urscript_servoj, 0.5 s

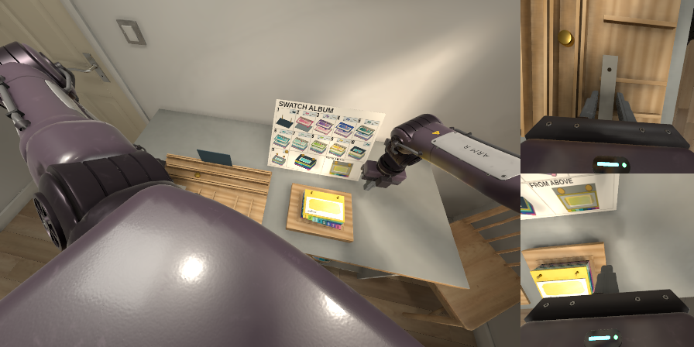R joints 92 1 -126 53 -61 22 120, 595 -58 153, 1 0 -100, 45 -89 1, 0. L joints -33 97 -53 79 4 30 33, 161 603 29, 12 -23 -97, -89 -45 0, 33. Torso joints 857. Base. Head 39 58. Camera 109 47 753, 41 33 -85, 62 -78 0
servoj([1.6011, 0.0234, -2.1985, 0.9263, -1.0561, 0.3776, 2.1023]) # right
rq_move(255) # right
servoj([-0.5718, 1.6991, -0.9187, 1.3769, 0.0723, 0.5196, 0.5831]) # left
rq_move(179) # left
set_torso([0.857])
set_base([0.000, 0.000, 0.0000])
set_head([0.6744, 1.0139])

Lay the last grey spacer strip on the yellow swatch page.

servoj([1.6028, 0.0239, -2.1988, 0.9283, -1.0563, 0.3782, 2.1034]) # right
servoj([-0.5022, 1.6936, -0.9731, 1.3772, 0.0531, 0.5189, 0.5684]) # left
rq_move(255) # left
set_base([0.000, 0.000, 0.0001])
